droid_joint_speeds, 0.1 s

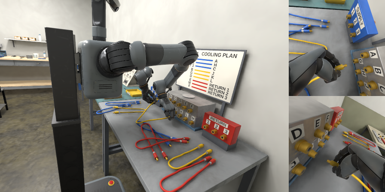R joints 97 29 -113 89 -94 82 -5, 490 -65 872, 21 9 -97, -2 -99 -10, 9, tips 18 36 122, 25 62 125, 6 60 124, -14 43 56. L joints 89 65 -102 127 -126 61 31, 464 92 932, 61 -55 -57, 4 -70 71, 7, tips 16 -37 122, 25 -62 124, 6 -58 124, -14 -43 57. Torso joints 685. Base. Camera -91 -737 1279, 46 83 -30, 88 -46 8

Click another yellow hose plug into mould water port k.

[-0.02, -0.01, 0.00, -0.12, -0.01, -0.02, -0.14, 1.00, 0.000, 0.000, 0.000, 0.000, 0.000, 0.000, 0.000, 0.000, 0.000, 0.000, 0.000, 0.000, 0.00, 0.00, 0.00, 0.00, 0.00, 0.00, 0.00, 1.00, 0.000, 0.000, 0.000, 0.000, 0.000, 0.000, 0.000, 0.000, 0.000, 0.000, 0.000, 0.000, 0.000, 0.000, 0.000, 0.00]
